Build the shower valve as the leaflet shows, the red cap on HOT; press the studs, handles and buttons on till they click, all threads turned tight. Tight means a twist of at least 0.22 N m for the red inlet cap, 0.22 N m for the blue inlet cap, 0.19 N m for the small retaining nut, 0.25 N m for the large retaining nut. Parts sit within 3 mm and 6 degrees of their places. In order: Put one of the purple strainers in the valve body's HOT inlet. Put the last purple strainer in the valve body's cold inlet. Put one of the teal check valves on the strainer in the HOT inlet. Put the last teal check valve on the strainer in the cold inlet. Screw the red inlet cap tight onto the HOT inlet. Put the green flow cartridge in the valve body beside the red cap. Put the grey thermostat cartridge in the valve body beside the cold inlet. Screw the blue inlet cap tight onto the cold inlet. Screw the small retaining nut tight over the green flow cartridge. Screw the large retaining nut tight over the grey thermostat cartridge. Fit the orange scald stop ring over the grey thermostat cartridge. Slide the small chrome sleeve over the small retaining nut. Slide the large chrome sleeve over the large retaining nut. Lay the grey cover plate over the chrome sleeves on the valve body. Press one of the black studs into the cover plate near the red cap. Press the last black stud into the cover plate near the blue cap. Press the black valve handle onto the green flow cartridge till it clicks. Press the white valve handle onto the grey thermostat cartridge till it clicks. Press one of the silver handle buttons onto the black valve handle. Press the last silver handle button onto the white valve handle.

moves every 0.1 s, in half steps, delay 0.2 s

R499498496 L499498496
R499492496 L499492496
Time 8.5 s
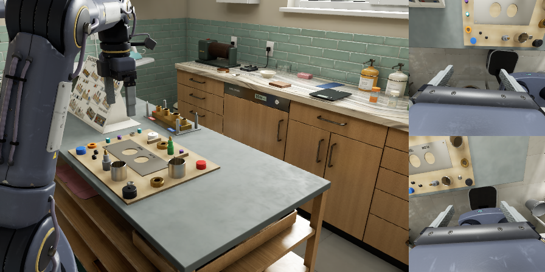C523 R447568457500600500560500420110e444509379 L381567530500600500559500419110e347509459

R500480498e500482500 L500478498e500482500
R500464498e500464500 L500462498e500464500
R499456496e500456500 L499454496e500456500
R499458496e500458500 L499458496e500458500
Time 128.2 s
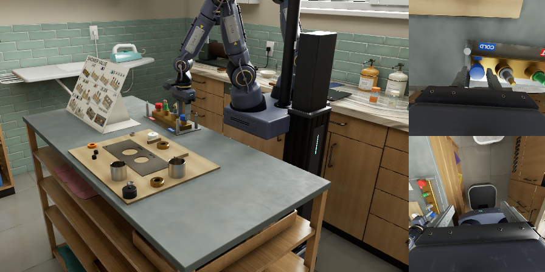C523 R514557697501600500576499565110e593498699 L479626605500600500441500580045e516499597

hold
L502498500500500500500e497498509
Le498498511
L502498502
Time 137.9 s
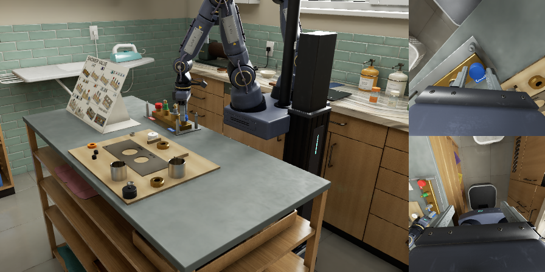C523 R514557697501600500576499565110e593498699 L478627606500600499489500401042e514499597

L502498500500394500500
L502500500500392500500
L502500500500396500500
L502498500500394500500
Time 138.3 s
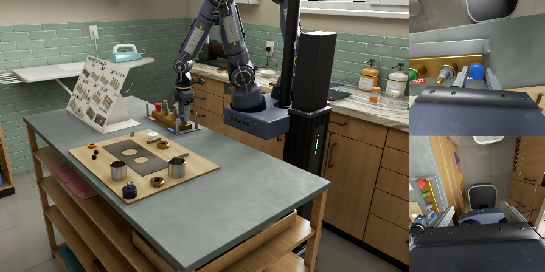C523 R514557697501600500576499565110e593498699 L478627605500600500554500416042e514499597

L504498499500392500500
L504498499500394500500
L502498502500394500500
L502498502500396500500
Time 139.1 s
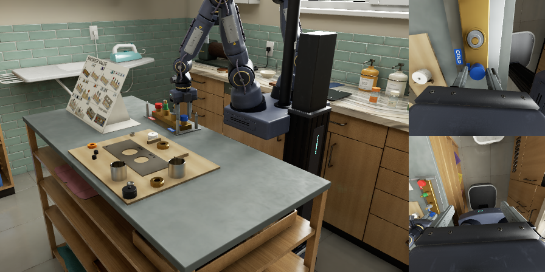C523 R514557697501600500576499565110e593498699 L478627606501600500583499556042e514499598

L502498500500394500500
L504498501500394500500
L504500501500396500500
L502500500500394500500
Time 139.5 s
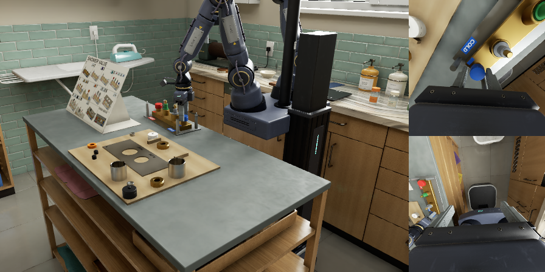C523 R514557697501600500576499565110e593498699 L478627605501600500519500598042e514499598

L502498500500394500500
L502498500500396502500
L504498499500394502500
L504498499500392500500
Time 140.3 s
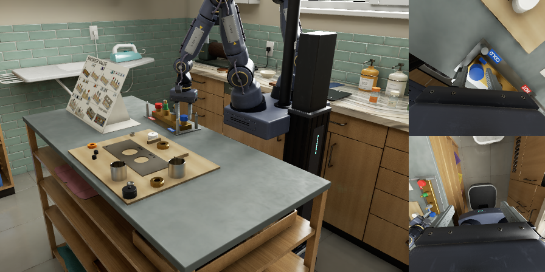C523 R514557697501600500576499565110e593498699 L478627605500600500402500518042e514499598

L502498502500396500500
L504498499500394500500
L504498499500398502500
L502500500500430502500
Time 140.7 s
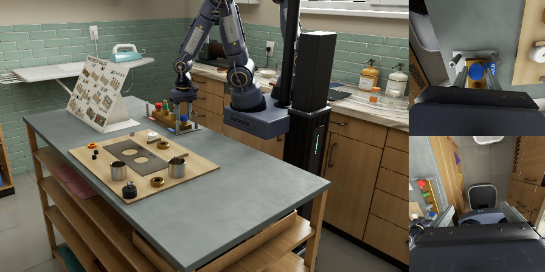C523 R514557697501600500576499565110e593498699 L478627606500600500418500442042e514499598

L502500500500466500500
L502498500500484500500
L504498499500488500500
L504498499500490500500
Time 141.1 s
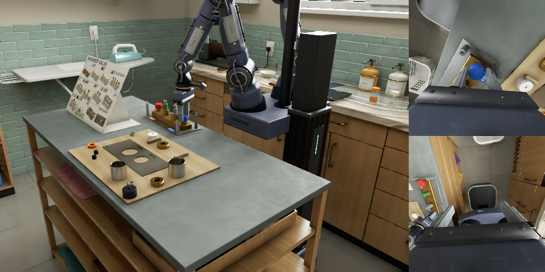C523 R514557697501600500576499565110e593498699 L478628605500600500459500409042e514499599

L502498502500488500500
L502500502500488500500
L504500499500488500500e496498515
L504498499500488500500
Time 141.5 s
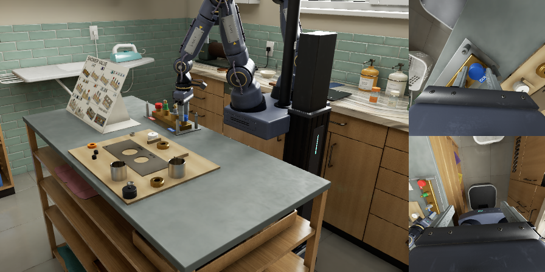C523 R514557697501600500576499565110e593498699 L478627605500600500468500405042e514499599

L502496502500488500500e498496523
L502498500500486500500
L502498500500488502500
L504498497498488500500
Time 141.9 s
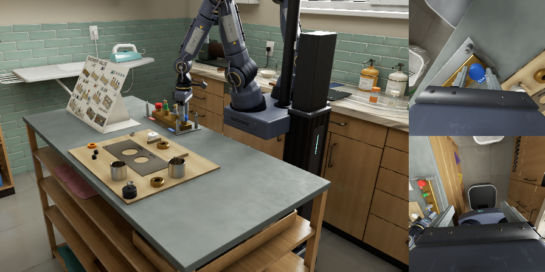C523 R514557697501600500576499565110e593498699 L479628606500600500476500403042e513499602

L502498500500488500500
L502498502500488500500
L502498500500488500500
L502498500500488500500
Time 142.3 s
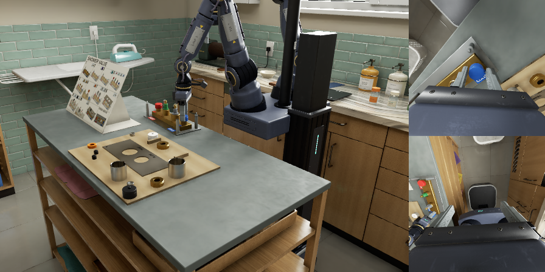C523 R514557697501600500576499565110e593498699 L478627606500600500485500401042e513498605

L504500499500460500500
L504500499500424500500
L500496500498434502500
L500496500498468502500
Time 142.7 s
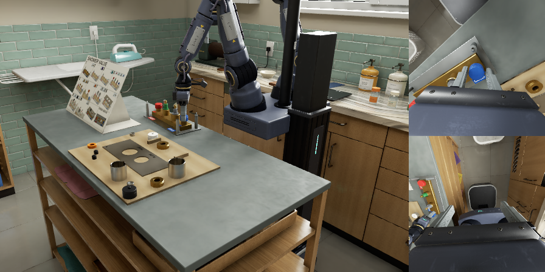C523 R514557696501600500576499565110e593498699 L479628605501600500503500400042e512498611

hold
L504500499502500500481
hold
L502498500500500500500
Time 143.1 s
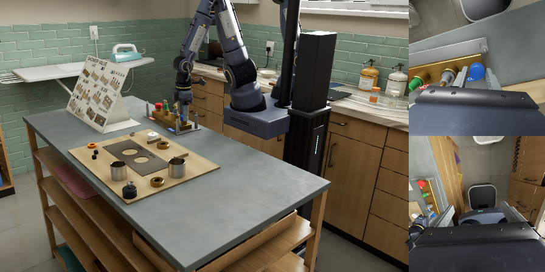C523 R514557697501600500576499565110e593498699 L478627605500600499533499406042e510499621

hold
hold
hold
hold
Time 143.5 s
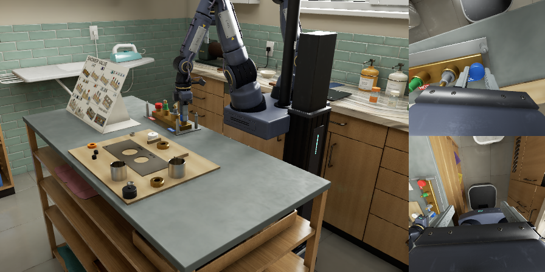C523 R514557697501600500576499565110e593498699 L478627606500600500533500405034e510499621

hold
L502498500500544500500e500502510
L502498500500586500500e499502508
L504498499500604500500
L504498499500604500500
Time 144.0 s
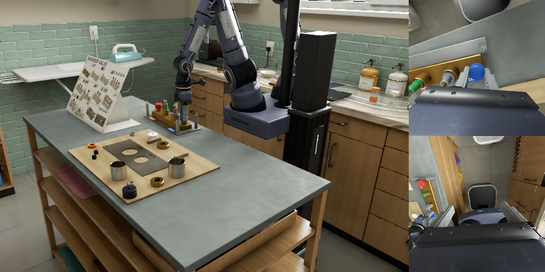C523 R514557697501600500576499565110e593499699 L478627606500600500521500402034e510499622

L504498497500604502500
L504498497500602502500
L504498497500604500500
L504498497500606500500
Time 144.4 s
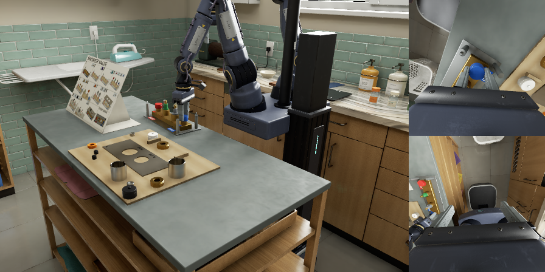C523 R514557697501600500576499565110e593499699 L478628606500600500446500416034e512498615

L502498498500606500500
L501498496500606500500
L501498496500604502500
L501498496500602502500
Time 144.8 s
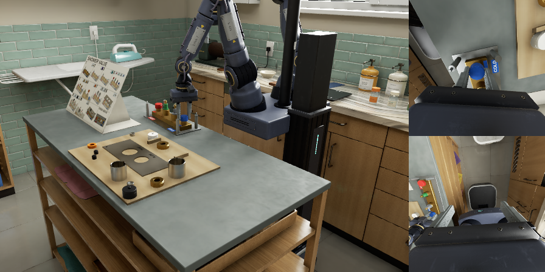C523 R515557697500600500576499565110e593499699 L479628606500600500402500478034e513498607

L499498496500604500500
L499498496500602502500
L499498496500602502500
L499498496500602502500
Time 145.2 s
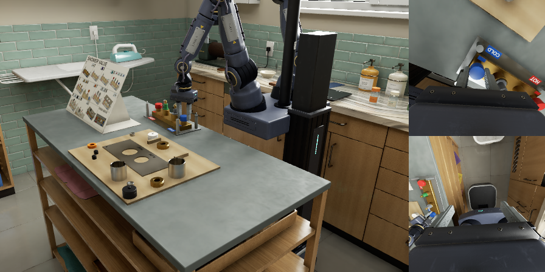C523 R515557697500600500576499565110e593499699 L479628606500600501416500554034e513499603

L499498496500606502500
L498498498500604502500
L498498498500604502500
L498498498500606502500
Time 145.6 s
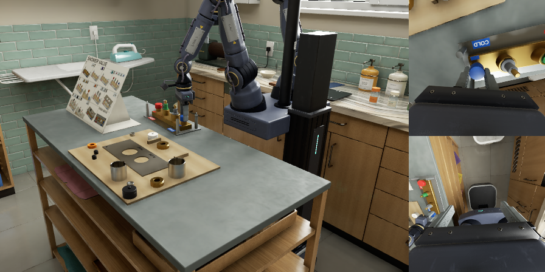C523 R515557697500600500576499565110e593499699 L479628606501600500477500597034e513499602

L498498498500606502500
L498498498502604502500
L498498500502604502500
L500498500502602502500
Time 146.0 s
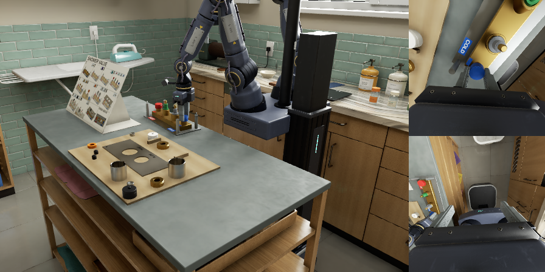C523 R515557697500600500576499565110e593499699 L479628606501600500544500590034e513499601

L500498500502604500500
L500498500500606500500
L500498500500604500500
L500498500500604500500
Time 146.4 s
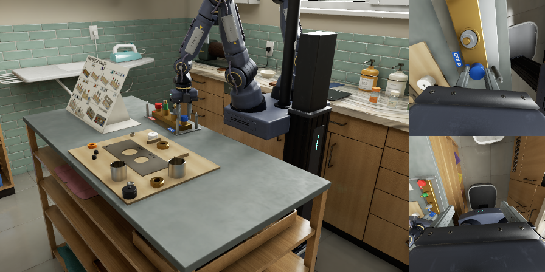C523 R514557697500600500576499565110e593499699 L479628605501600500597500523034e513499600

L502498500500604500500
L502498500500606500500
L502498500500602500500
L502498500500604500500
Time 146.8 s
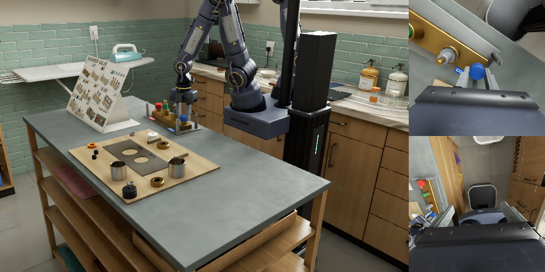C523 R514557697501600500576499565110e593499699 L479628605500600499585499447034e513499600

L502498500500606500500
L502498500500598500500
L504498499500560500500
hold
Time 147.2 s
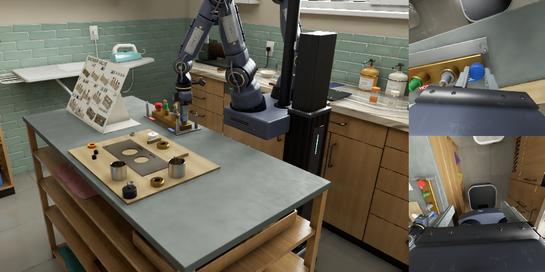C523 R514557697501600500576499565110e593499699 L478628606500600499523499403034e513499600

hold
hold
L504498497500500500510
L504498497500500500508
hold
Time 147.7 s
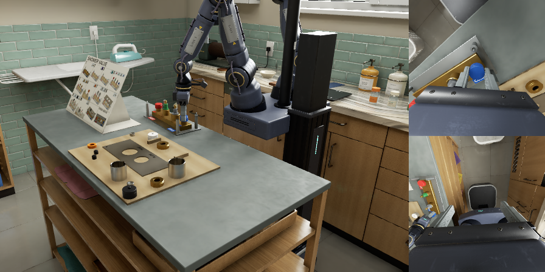C523 R514557697501600500576499565110e593499699 L478628606500600500497500400034e514499599

L502498500
L502498502500476500500
L502498502500434500500
L504498499500402500500
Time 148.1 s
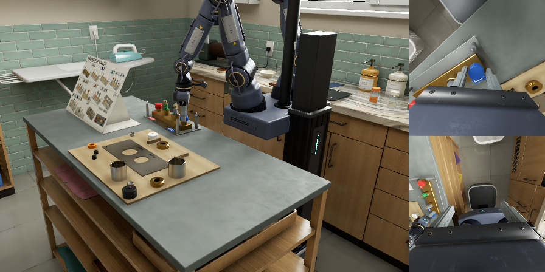C523 R514557697500600500576499565110e593499699 L478628605500600500496500400042e514499599

L504498499500392500500
L502498500500392500500
L502498500500394500500
L502500500500394500500
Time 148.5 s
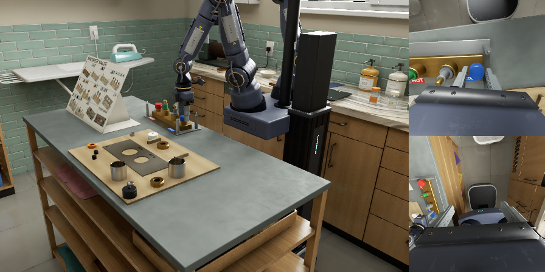C523 R514557697501600500576499565110e593499699 L479628605500600500556499417042e514499600

L504500499500392500500
L502498502500392500500
L502498502500394500500
L502498500500392500500
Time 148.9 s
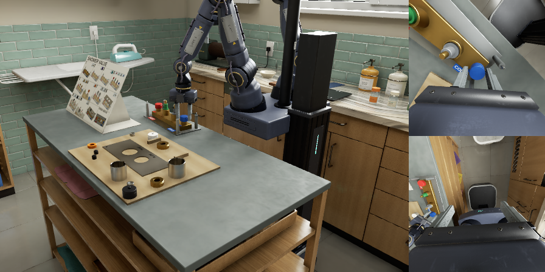C523 R514557697501600500576499565110e593499699 L479628605501600500598499482042e513499600

L504498499500394500500
L502498500500394500500
L502498500500394500500
L502498500500394500500
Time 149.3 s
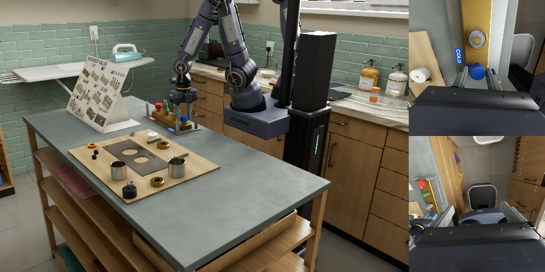C523 R514557697501600500576499565110e593499699 L478628605501600500586499550042e513499600

L504498501500392500500
L504498501500394500500e498498511
L502498500500392500500
L502498500500392500500
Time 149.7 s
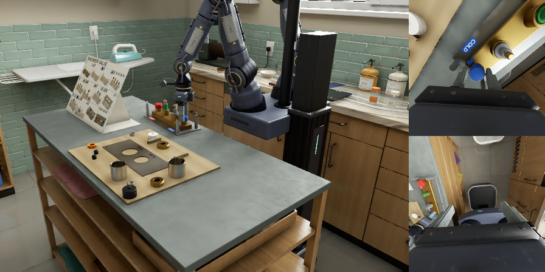C523 R514557697501600500576499565110e593499699 L478628606500600500515500599042e513499601

L502498500500394500500
L502498500500392500500
L502498500500394500500
L504498499500394500500
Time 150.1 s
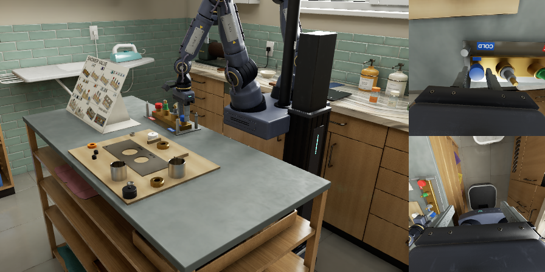C523 R514557697501600500576499565110e593498699 L478628606500600500439500579042e513499603

L504498499500394500500
L502498500500394500500
L502500500500394500500
L504500499500394500500
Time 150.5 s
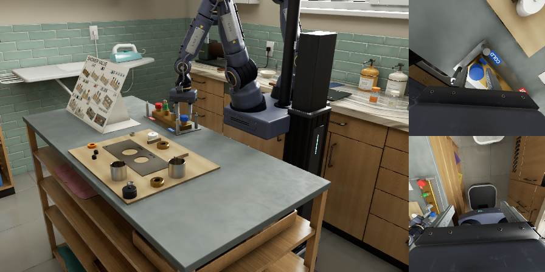C523 R514557697501600500576499565110e593498699 L478628605500600500401500511042e512498605

L504498499500392500500e495500543
L502498502498392500500
L502498502498394500500
L502498500500396500500e491504544
